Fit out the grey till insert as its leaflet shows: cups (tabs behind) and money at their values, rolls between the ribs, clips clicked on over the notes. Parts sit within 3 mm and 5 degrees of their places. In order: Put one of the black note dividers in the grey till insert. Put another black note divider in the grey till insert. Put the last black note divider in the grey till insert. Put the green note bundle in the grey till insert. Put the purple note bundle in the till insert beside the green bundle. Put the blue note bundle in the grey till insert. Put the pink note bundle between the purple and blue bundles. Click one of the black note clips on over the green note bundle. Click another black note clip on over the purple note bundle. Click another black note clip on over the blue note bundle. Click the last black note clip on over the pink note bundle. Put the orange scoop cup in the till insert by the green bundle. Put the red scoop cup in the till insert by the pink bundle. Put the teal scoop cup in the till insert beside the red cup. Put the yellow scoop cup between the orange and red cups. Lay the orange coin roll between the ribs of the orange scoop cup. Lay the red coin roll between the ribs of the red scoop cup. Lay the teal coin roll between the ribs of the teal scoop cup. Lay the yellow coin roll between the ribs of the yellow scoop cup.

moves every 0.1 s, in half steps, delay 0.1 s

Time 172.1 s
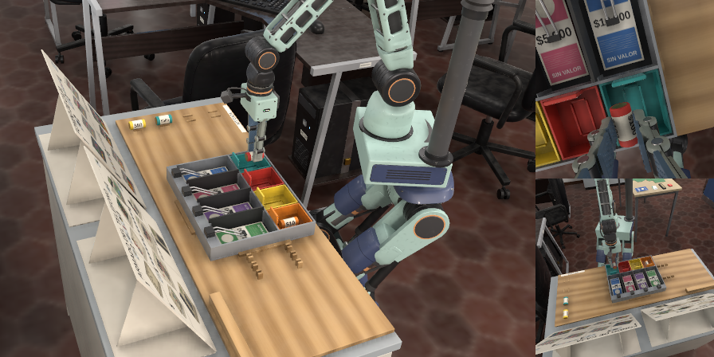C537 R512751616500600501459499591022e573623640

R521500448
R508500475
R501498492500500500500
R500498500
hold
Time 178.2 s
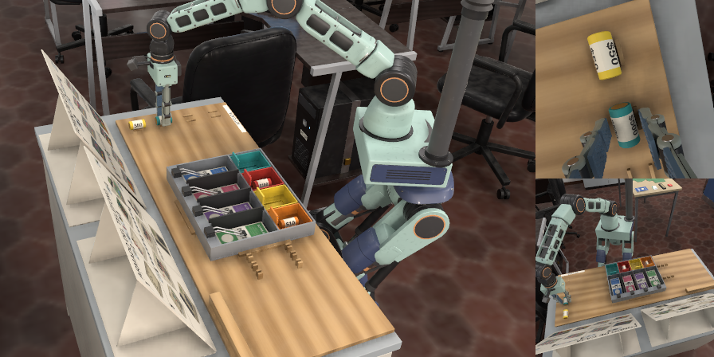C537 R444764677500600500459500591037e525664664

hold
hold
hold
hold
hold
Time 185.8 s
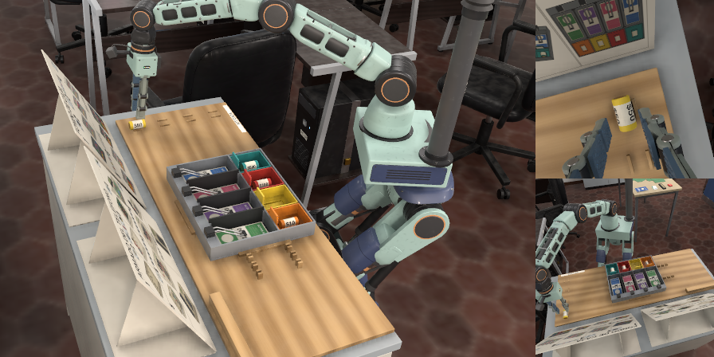C537 R427755670490599496459499591037e520672661

R494546498
R496536498
R498520499
hold
hold
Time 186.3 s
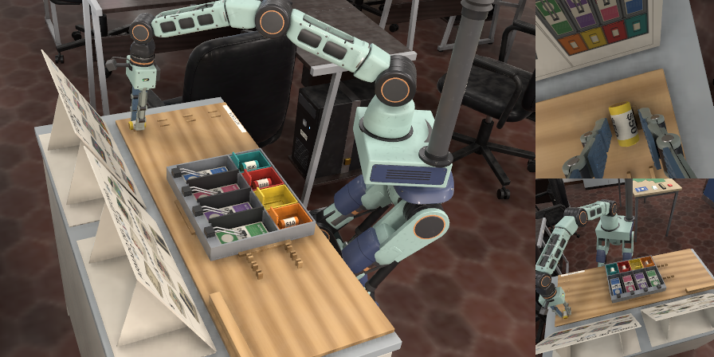C537 R426764670490599496459499591037e518676662

R500500500500500500478
hold
hold
hold
hold
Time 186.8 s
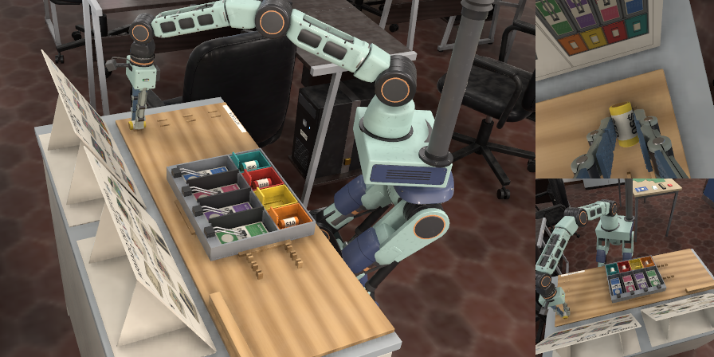C537 R426764670490599496459499591024e518677661

hold
hold
hold
R500482500
R500460500
R504428495
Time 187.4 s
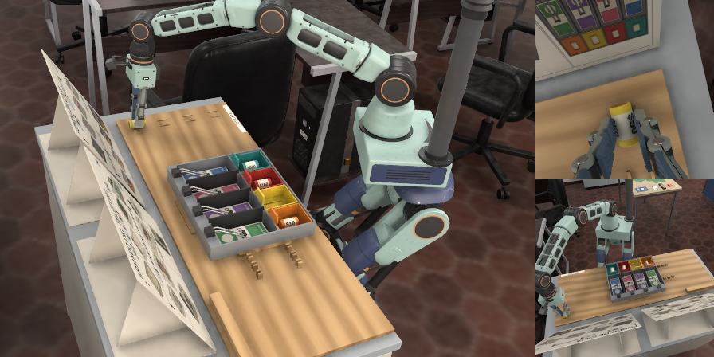C537 R426761670490599496459499591024e518676661

R512412487
R537424468
R562454448
R577476434501500498500
R582490432
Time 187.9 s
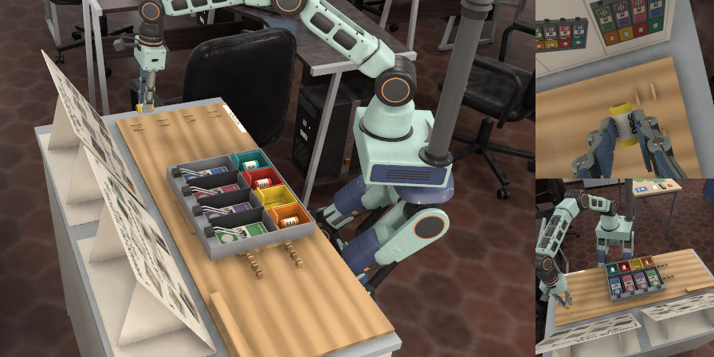C537 R435744661489599497460499591024e527659658

R582498432
R582498432
R582498430
R584498431
R584498433
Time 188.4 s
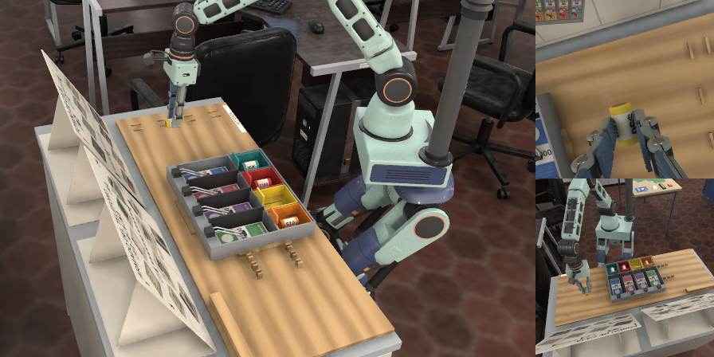C537 R458744642490599497460499591024e543640650

R582498432
R582498432
R582498432
R582498430
R582498430
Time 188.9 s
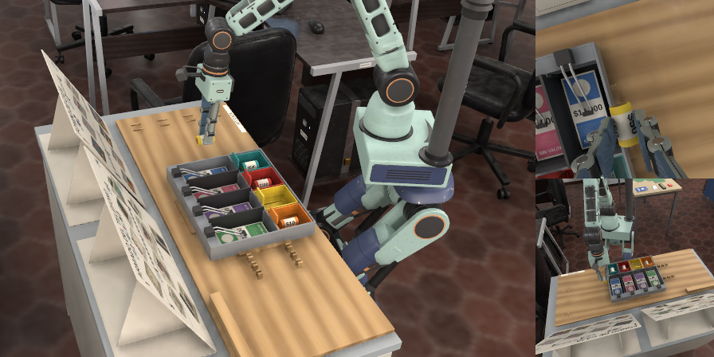C537 R480744623490599496460499592024e558629643

R581498434
R582500432
R582500430
R582498430
R582498432
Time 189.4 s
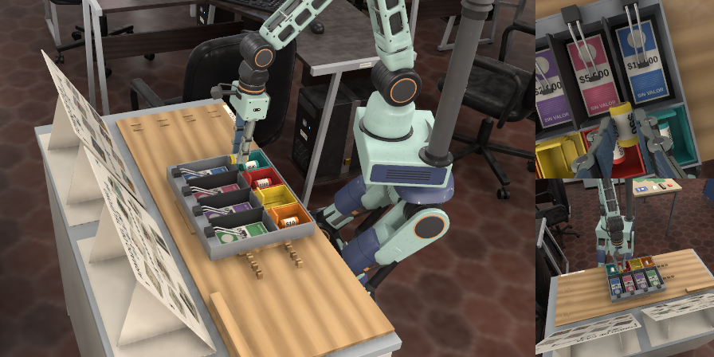C537 R503744604490599496460499592024e572624638

R579500433
R577510434
R572520439
R548528461
R522532483
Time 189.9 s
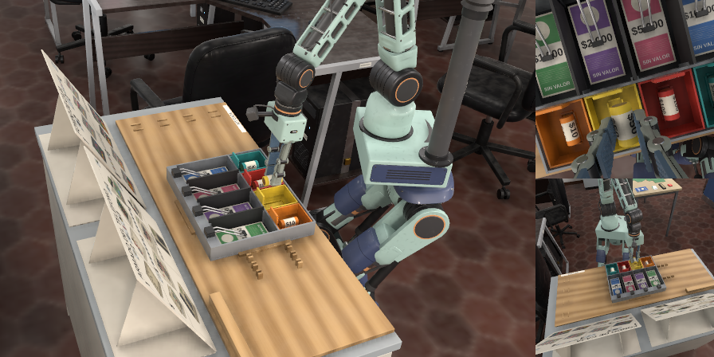C537 R523747586490599497460499591024e580622635

R507522494
hold
hold
R499498502
hold
hold
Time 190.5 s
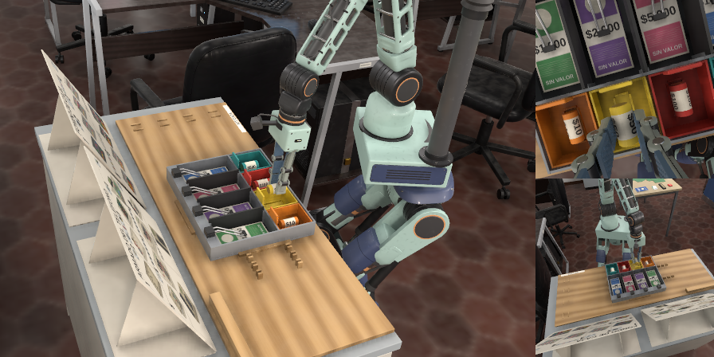C537 R525751585490599496460500591024e578623633

R500508500499498502500
R497520501
R497532501499500502500
R500540500
R503536499
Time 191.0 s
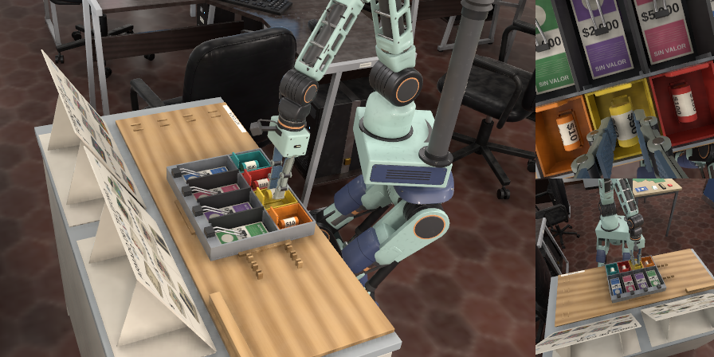C537 R524756585489599496459500591024e576623632

R500528500
R500518500
R500512500
hold
hold
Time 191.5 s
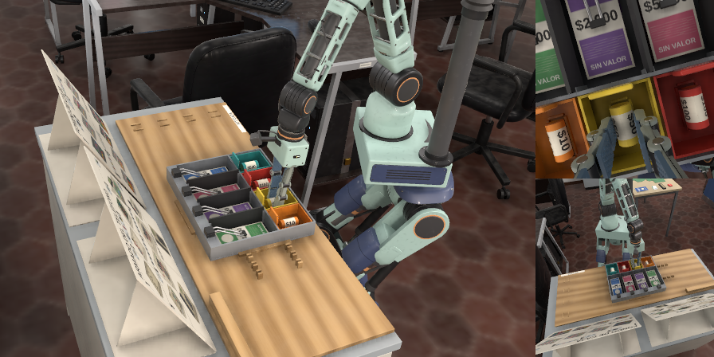C537 R525762585489599495459500591024e571626629

R500502500500500500510
R500502500500500500505
hold
hold
R500498500
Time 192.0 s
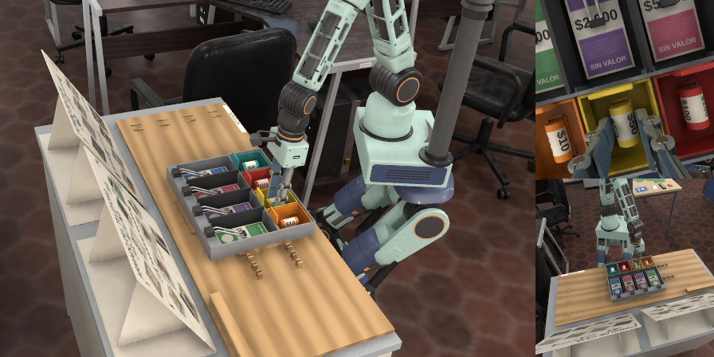C537 R525762585489599495459500591029e571626628

R500484500
R500468500
R500450500
R502434501
R507420503501500498500
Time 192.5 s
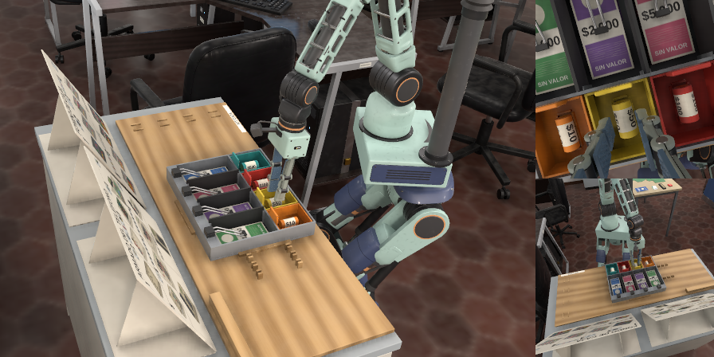C537 R525754585489599495459500591029e576624631

R510414506502500494540
R516414509503500493540
R521414511504500491540
R525418512506500490540
R525424512506500490540
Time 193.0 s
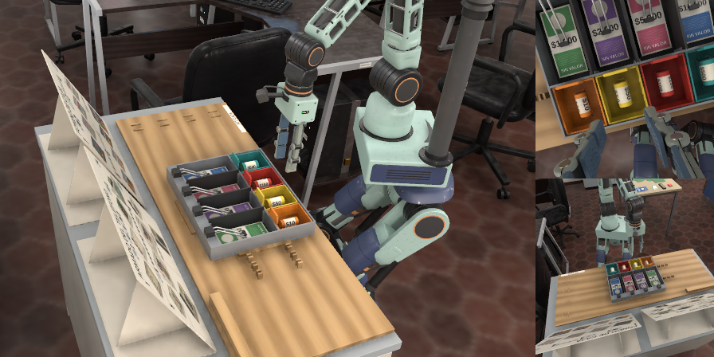C537 R529730588494600497459500591056e590620639

R519442508504500491540
R510464506502500494540
R506484502502500496540
R502496501501500498533
hold
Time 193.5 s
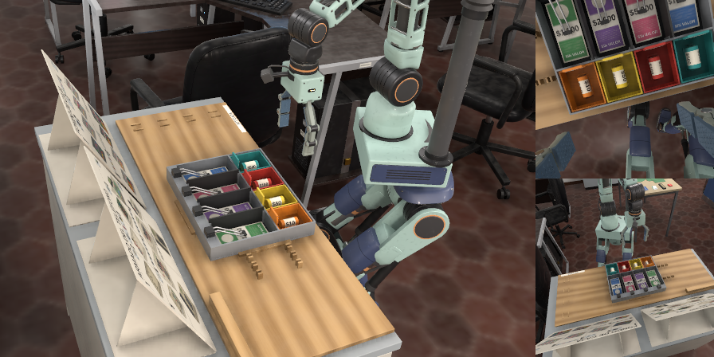C537 R533719589499600500459500591126e596619642

hold
hold
hold
hold
hold
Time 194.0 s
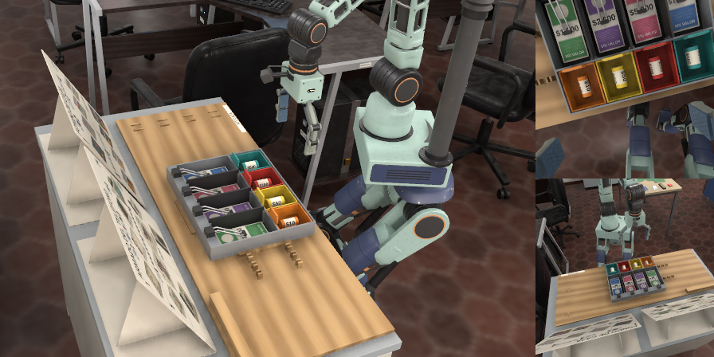C537 R533719589499600500459500591138e596619642

hold
hold
hold
hold
hold
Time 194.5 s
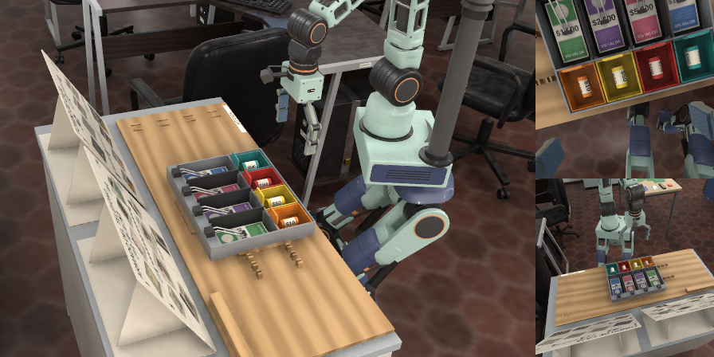C537 R533719589499600500459500591138e596619642

done
